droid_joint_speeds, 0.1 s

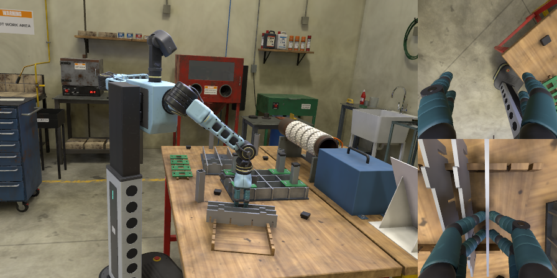R joints 64 129 -104 110 95 -52 -75, 144 -586 59, 1 0 -100, 61 79 0, 1, tips 18 -8 131, 19 9 132, -19 9 131, -19 -8 132. L joints 81 118 -75 119 -83 95 -64, 271 508 232, 0 0 -100, 41 -91 0, 112, tips 19 66 131, 19 -66 131, -19 -66 131, -19 66 131. Torso joints 774. Base. Camera -640 -1457 619, 56 79 -25, 82 -56 6

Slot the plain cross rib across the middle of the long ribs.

[0.00, 0.00, 0.00, 0.00, 0.00, 0.00, 0.00, 1.00, 0.000, 0.074, -0.061, 0.000, -0.096, -0.111, 0.000, -0.096, -0.100, 0.000, 0.094, -0.107, 0.00, 0.00, 0.00, 0.00, 0.00, 0.00, 0.00, 0.00, 0.000, 0.000, 0.000, 0.000, 0.000, 0.000, 0.000, 0.000, 0.000, 0.000, 0.000, 0.000, 0.000, 0.000, 0.000, 0.00]
